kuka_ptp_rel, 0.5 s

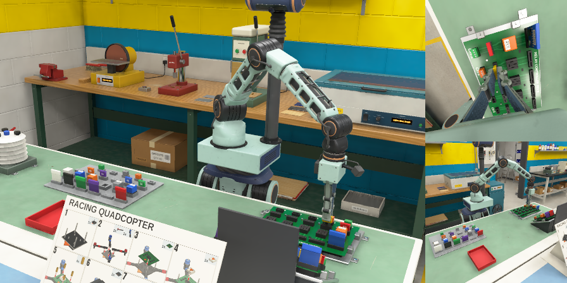R joints -49 42 17 84 -13 56 -22, 310 494 76, -1 0 -100, 100 2 -1, 7. Torso joints 371. Base. Camera 1628 828 744, -83 -47 -32, -50 87 2

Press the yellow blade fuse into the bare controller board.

PTP_REL {A1 -0.33, A2 1.95, A3 -0.38, A4 0.25, A5 -0.53, A6 -2.07, A7 0.40}
GRIP(0.0)
